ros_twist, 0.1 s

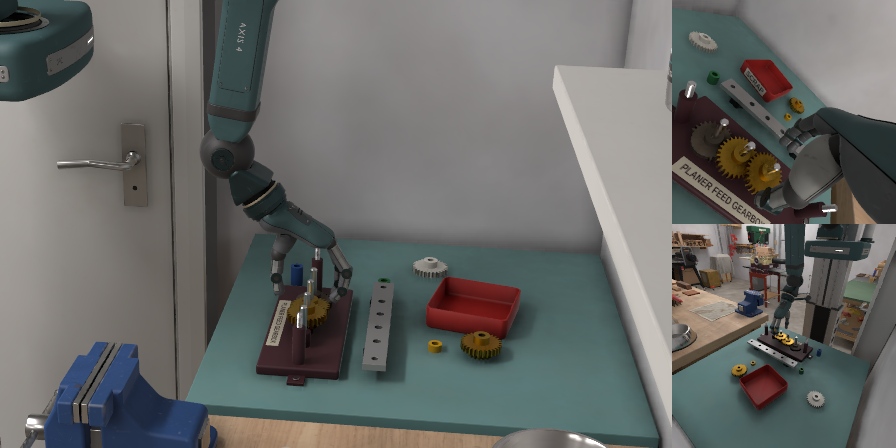R 488 15 85, 0 0 -100, 100 0 0, 67, tips 15 6 125, 21 87 126, 4 87 126. Camera 639 -1455 775, -7 93 -37, 100 9 3

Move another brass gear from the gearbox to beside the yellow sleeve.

twist: {linear: {x: -0.007, y: 0.000, z: -0.102}, angular: {x: 0.00, y: 0.00, z: 0.00}}
gripper: {position: 0.060}
thumb: {thumb_x: 0.001, thumb_y: 0.039, thumb_z: 0.000}
index: {index_x: 0.001, index_y: -0.040, index_z: 0.000}
middle: {middle_x: -0.001, middle_y: -0.050, middle_z: 0.000}
